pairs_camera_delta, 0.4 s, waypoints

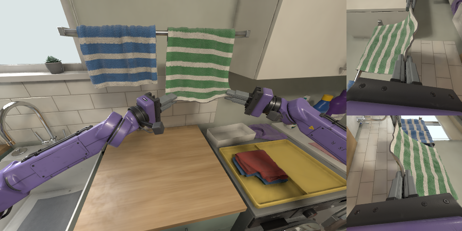R 210 -79 468, -90 -32 29, 4 -74 -67, 7. L -4 -59 436, 71 -46 53, -4 73 68, 6. Base. Head -10 30. Camera 596, 0 -87 -50

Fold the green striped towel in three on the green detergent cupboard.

R: position x=-17 y=+38 z=-40 rotation rx=-18.2 ry=+1.4 rz=-2.9 grip=+1 | L: position x=-18 y=+38 z=-42 rotation rx=-18.7 ry=+1.5 rz=-2.7 grip=-6 | base forward=+0 left=+0 turn_left=+0.0
